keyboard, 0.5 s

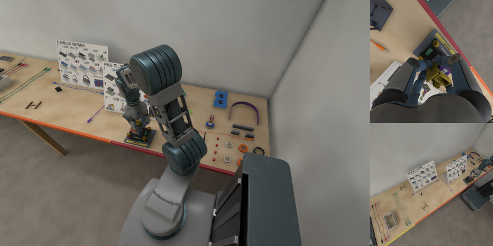R -227 639 520, -1 100 2, -97 -2 25, 43, tips 0 -9 157, 23 0 159, 0 53 157, -22 0 159. Base. Head -74 50. Camera 750, 0 77 64, 100 0 0

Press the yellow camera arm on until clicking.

> f1 l1 z66 thumb 0 -51 3 index 44 0 4 middle 0 48 1 ring -44 0 4
